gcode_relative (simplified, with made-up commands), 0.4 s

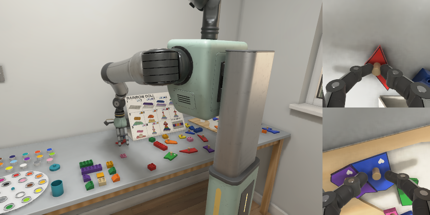R 261 -794 42, 5 7 -100, 28 96 9, 25, tips 0 -22 145, 23 101 130, 0 20 147, -23 102 130. L 597 42 34, -6 3 -100, 92 -39 -6, 7, tips 0 14 145, 23 -92 138, 0 -11 147, -23 -92 138. Base. Camera -387 691 608, 67 -68 -30, -71 -71 3

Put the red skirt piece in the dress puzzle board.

T1 G91 G1 X2.5 Y26.6 Z40.6 A0.0 B0.0 C0.0 S24.3
T1 M100 (thumb) 0.0 1.4 0.0
T2 G91 G1 X-26.7 Y-5.2 Z47.6 A0.0 B0.0 C0.0 S0.0
T2 M100 (index) 0.0 0.9 0.4
T2 M100 (ring) 0.0 0.9 0.4
